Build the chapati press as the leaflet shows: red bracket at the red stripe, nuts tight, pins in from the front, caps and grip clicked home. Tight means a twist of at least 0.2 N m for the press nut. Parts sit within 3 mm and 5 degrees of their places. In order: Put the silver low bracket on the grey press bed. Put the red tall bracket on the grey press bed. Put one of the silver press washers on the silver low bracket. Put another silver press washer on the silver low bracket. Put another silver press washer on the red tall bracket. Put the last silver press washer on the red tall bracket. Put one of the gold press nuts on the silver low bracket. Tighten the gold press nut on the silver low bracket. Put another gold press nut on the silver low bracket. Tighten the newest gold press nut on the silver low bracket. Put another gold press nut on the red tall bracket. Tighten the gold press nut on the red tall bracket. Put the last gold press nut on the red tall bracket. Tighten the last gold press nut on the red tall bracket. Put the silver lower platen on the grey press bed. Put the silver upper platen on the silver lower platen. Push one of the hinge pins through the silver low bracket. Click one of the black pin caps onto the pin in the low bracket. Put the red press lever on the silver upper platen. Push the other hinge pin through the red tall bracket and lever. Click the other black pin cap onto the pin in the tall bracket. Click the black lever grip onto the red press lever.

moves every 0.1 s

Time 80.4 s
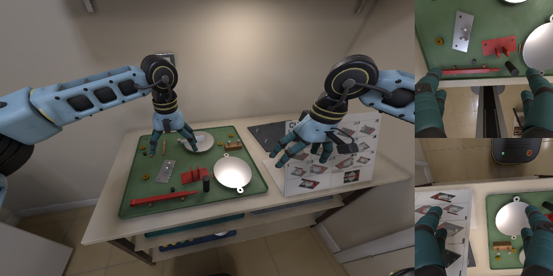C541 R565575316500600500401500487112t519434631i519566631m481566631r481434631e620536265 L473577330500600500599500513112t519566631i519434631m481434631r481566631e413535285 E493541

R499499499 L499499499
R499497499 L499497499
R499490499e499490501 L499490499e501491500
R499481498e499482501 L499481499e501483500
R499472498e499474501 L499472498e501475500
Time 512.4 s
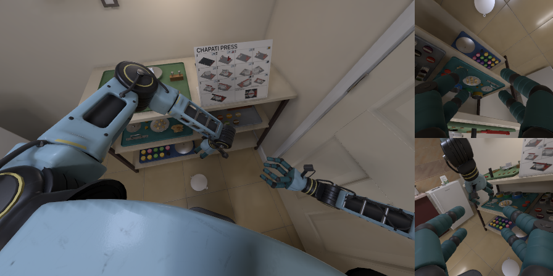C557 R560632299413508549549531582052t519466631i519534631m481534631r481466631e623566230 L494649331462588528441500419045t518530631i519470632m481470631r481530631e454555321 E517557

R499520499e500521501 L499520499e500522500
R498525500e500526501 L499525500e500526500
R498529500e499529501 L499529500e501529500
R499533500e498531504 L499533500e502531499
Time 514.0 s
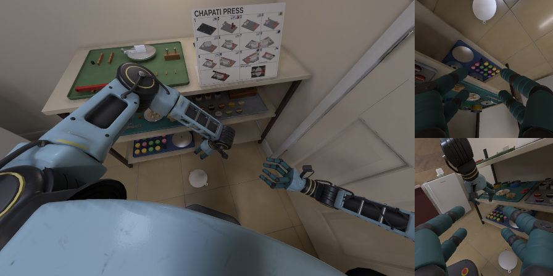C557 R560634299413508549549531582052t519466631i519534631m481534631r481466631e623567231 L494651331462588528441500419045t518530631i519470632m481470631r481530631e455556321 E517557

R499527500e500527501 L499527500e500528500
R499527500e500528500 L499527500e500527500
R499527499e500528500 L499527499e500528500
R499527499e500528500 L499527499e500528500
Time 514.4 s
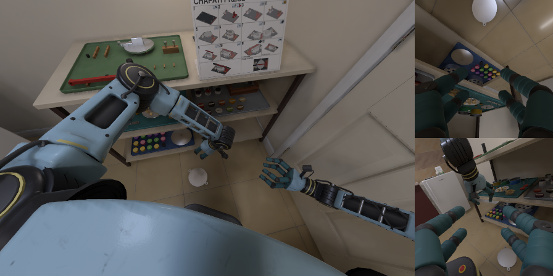C557 R560634299413508549548531582052t519466631i519534631m481534631r481466631e623567231 L494651331462588528441500419045t518530631i519470632m481470631r481530631e455556321 E517557

R499527499e500528501 L499527499e500529500
R499527500e500528501 L499528500e500529500
R499528500e500529501 L499529500e500529500
R499528500e500529500 L500528500e500529500
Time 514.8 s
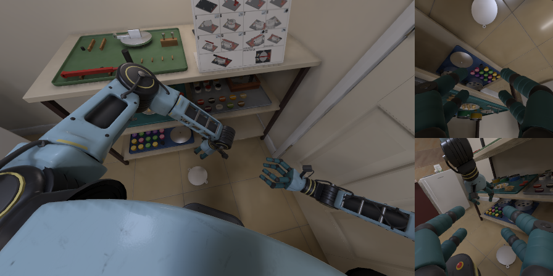C557 R560634299413508549549531582052t519466631i519534631m481534631r481466631e623567231 L494651331462588528441500419045t518530631i519470632m481470631r481530631e455556321 E517557

R499529499e500530501 L500529499e501530500
R500530499e500530501 L500529499e500530500
R500530499e500530501 L499530499e500530500
R499528500e500529500 L499529500e500529500
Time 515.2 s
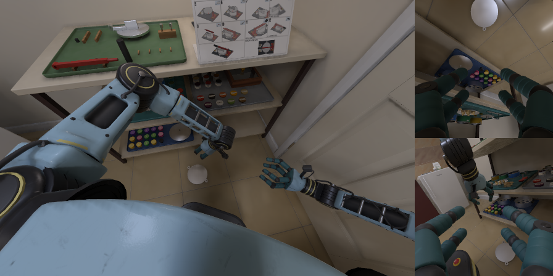C557 R560634299413508549549531582052t519466631i519534631m481534631r481466631e623567231 L495651331462588528441500419045t518530631i519470632m481470631r481530631e455556321 E517557

R499528500e500529500 L499528500e500529500
R499528500e500529500 L499528500e500529500
R499529499e500530500 L499529499e500530500
R499528499e500529500 L499528499e500530500
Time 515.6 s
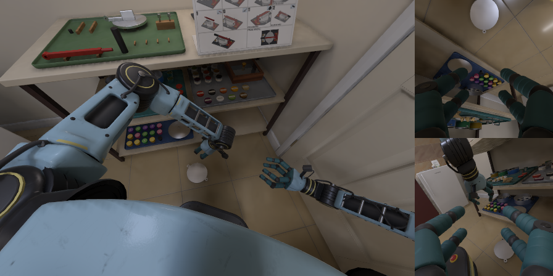C557 R560634299413508549549531582052t519466631i519534631m481534631r481466631e623567231 L494651331462588528441500419045t518530631i519470632m481470631r481530631e455555322 E517557

R499525499e501527499 L499525500e499528500
R500521500e501524498 L500521500e498524501
R499516500e501519498 L500517500e499519500
R499511500e500513499 L499512499e500514501
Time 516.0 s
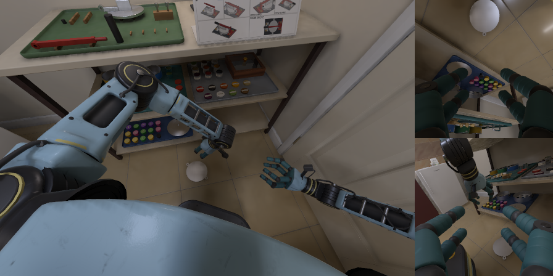C557 R560632299413508549549531582052t519466631i519534631m481534631r481466631e624566230 L495649331462588528441500419045t518530631i519470632m481470631r481530631e454555322 E517557

R499506499 L499507499
hold
hold
hold
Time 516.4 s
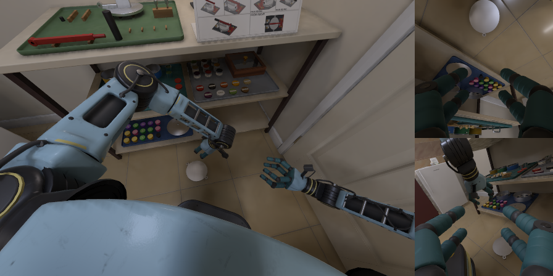C557 R560632299413508549549531582052t519466631i519534631m481534631r481466631e624566230 L494649331462588528441500419045t518530631i519470632m481470631r481530631e454555322 E517557

R499501500 L499501500
R499502500e500503501 L499503500e500503500
R499506500e500506501 L499506500e500507500
R499510500e500511500 L500510500e500511500
R500514500e500515500 L500514500e500515500
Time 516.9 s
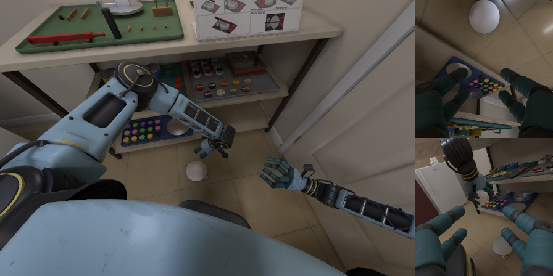C557 R560632299413508549549531582052t519466631i519534631m481534631r481466631e624566230 L494649331462588528441500419045t518530631i519470632m481470631r481530631e454555322 E517557

R500519500e500520500 L500519500e500520500
R500523499e500524500 L499523499e500524500
R499527499e500527501 L499528499e501528500
R499531499e499530502 L499531499e501531500
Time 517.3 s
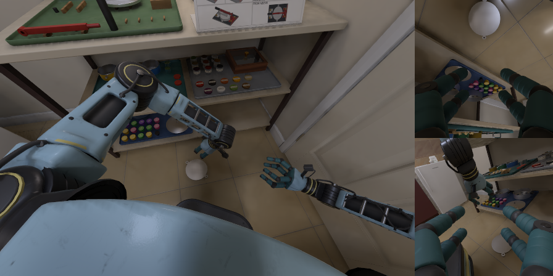C557 R560633299413508549549531582052t519466631i519534631m481534631r481466631e624566230 L494649331462588528441500419045t518530631i519470632m481470631r481530631e455555322 E517557

R499534500e498532504 L500534500e502533499
R499531500e498530503 L500531500e501530499
R499527500e499526502 L500527500e501526500
R500524500e500525500 L499525500e500525500
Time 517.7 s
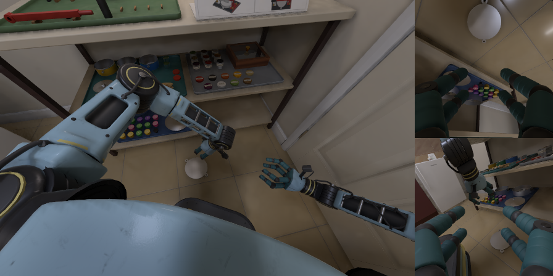C557 R560634299413508549548531582052t519466631i519534631m481534631r481466631e623568231 L495651331462588528441500419045t518530631i519470632m481470631r481530631e455556321 E517557

R500525500e500526500 L499525500e500526500
R500525500e500526500 L499525500e500526500
R499524500e500525500 L500524500e500525500
R499523499e500524500 L499524499e500525500
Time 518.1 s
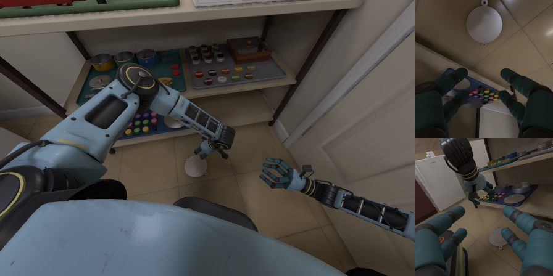C557 R560634299413508549548531582052t519466631i519534631m481534631r481466631e623567231 L494651331462588528441500419045t518530631i519470632m481470631r481530631e455556322 E517557

R499523499e500524500 L500524499e500525500
R500524500e500524501 L499524499e500525500
R500525500e500525501 L500524500e500525500
R500525500e500526500 L499525500e500525500
